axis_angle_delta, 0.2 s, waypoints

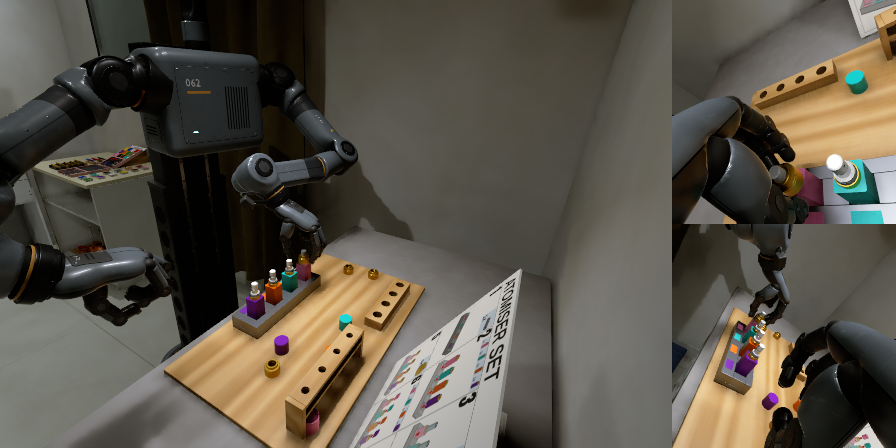R 469 -355 181, 1 34 -94, 4 94 34, 9, tips 18 28 107, 25 64 109, 6 44 75, -13 40 67. L 423 -3 104, 0 -1 -100, -81 -58 0, 35, tips 17 -21 124, 26 -72 125, 6 -72 124, -13 -40 66. Camera 925 -482 493, -58 70 -40, 76 65 4

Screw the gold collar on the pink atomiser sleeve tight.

right position: 0.1 0.0 0.0; rotation: 0.57 0.79 -0.22 0.1; thumb: 0.0 0.0 0.0; index: -0.1 0.0 0.0; middle: 0.0 0.0 0.0; ring: 0.0 0.0 -0.1
left position: 0.1 0.1 -0.1; rotation: 0.07 0.02 1.00 4.5; gripper: 2.4; thumb: 0.0 -0.5 0.0; index: -0.1 0.7 -0.1; middle: 0.0 0.5 0.0; ring: 0.0 0.0 0.0
